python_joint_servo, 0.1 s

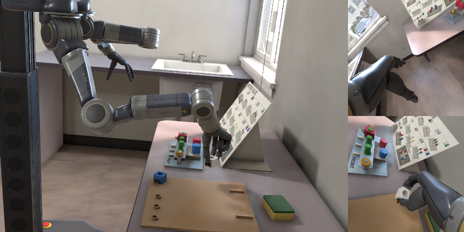R joints 45 46 -43 63 60 -76 -55, 579 -301 99, 1 0 -100, 69 72 0, 29, tips 14 24 124, 24 68 126, 6 69 125, -10 42 56, -22 41 52. L joints 17 83 99 123 -54 -114 -136, 244 437 206, 0 0 -100, -100 0 0, 96, tips 15 12 123, 21 -106 124, 4 -106 125, -13 -107 122, -28 -104 102. Torso joints 577. Base. Camera 305 -1387 556, 12 95 -28, 99 -10 8
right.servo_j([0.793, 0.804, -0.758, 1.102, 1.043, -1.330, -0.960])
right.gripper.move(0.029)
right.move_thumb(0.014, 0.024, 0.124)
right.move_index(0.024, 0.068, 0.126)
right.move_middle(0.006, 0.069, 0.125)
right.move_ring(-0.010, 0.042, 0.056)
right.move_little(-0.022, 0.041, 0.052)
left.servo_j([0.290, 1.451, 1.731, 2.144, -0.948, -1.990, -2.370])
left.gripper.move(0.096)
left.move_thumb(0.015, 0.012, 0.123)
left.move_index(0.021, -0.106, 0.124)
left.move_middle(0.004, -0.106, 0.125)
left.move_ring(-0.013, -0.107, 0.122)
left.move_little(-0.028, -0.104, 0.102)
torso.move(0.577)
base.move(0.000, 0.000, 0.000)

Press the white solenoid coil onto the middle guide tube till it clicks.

right.servo_j([0.817, 0.730, -0.806, 1.304, 0.912, -1.303, -0.673])
right.gripper.move(0.014)
right.move_thumb(0.022, 0.069, 0.102)
right.move_index(0.021, 0.042, 0.117)
right.move_middle(0.005, 0.046, 0.115)
right.move_ring(-0.010, 0.042, 0.057)
right.move_little(-0.021, 0.042, 0.051)
left.servo_j([0.290, 1.453, 1.728, 2.144, -0.951, -1.991, -2.369])
torso.move(0.576)
